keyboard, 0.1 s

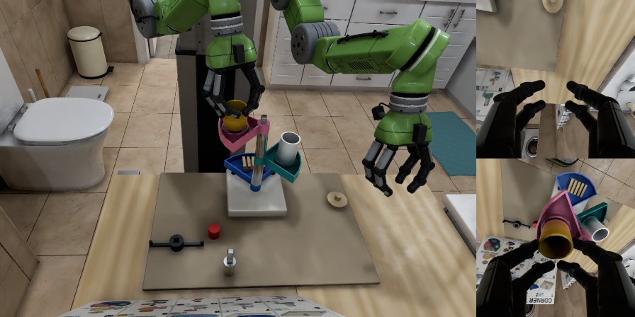R 25 381 548, 18 94 -28, 91 -6 40, 45, tips 18 -30 147, 18 31 147, -18 9 141, -18 -9 141. L 337 448 425, 12 94 -32, 98 -6 19, 33, tips 18 24 146, 18 -24 146, -18 -24 146, -18 24 146. Base. Camera 1497, 5 68 73, 100 -7 0

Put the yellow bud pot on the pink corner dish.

R> f2 x14
